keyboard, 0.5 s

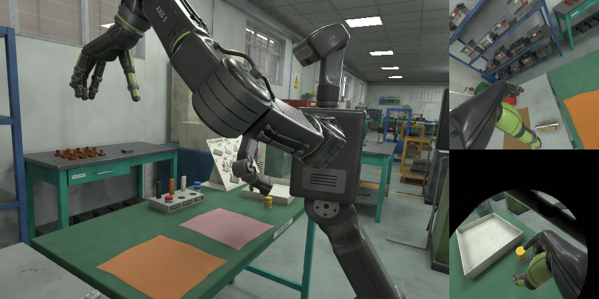R 175 375 1243, -4 71 71, 100 0 6, 36, tips 15 12 124, 15 82 125, 6 44 74, -10 41 65, -21 40 59. L -239 -5 619, 0 100 0, 95 0 -31, 96, tips 15 12 123, 21 -106 124, 4 -106 125, -13 -107 122, -28 -104 102. Base. Camera 472, 1 16 99, 100 -5 0

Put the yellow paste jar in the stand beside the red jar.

R> d39 f17 w9 e5 x1 L> d1 w1
